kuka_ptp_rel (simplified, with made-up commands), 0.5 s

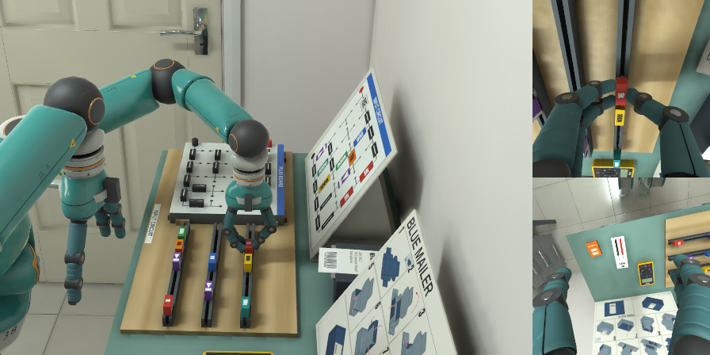R joints 148 71 -74 107 131 -107 -14, 372 -146 305, 0 0 -100, 0 100 0, 126, tips 0 -75 146, 12 74 147, -12 74 147. L joints 111 77 -77 102 -79 88 59, 517 254 62, 0 -1 -100, 99 15 0, 8, tips 0 13 144, 12 -12 146, -12 -12 146. Torso joints 390. Base. Camera 730 -906 931, -13 84 -52, 99 16 2

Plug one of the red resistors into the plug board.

R: PTP_REL {A1 0.05, A2 -0.08, A3 0.00, A4 -0.09, A5 0.00, A6 -0.04, A7 0.02}
L: PTP_REL {A1 6.46, A2 1.36, A3 -0.30, A4 -2.66, A5 4.63, A6 5.44, A7 10.85}
L: GRIP(0.0)
L: SET_thumb({thumb_x 0.0, thumb_y -2.8, thumb_z -2.7})
L: SET_index({index_x 0.0, index_y 3.0, index_z -2.5})
L: SET_middle({middle_x 0.0, middle_y 3.9, middle_z -2.3})
